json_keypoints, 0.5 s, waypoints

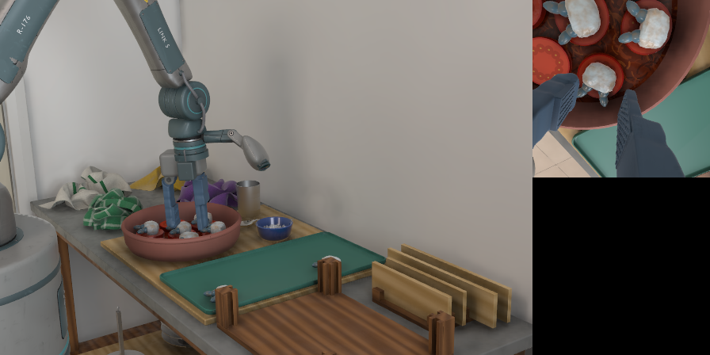R 462 133 89, 5 -4 -100, 83 -55 6, 44. Base. Camera 49 -1374 622, 33 90 -28, 93 -36 -4
{"arm": {"points": [456.1, 136.9, 209.1, 435.7, 150.2, 87.3, 488.7, 115.2, 91.3]}, "base": [0.0, 0.0, 0.000]}

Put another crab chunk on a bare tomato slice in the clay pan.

{"arm": {"points": [445.9, -24.0, 218.8, 435.5, 1.6, 97.1, 461.1, -62.0, 100.9]}, "base": [0.0, 0.2, 0.000]}
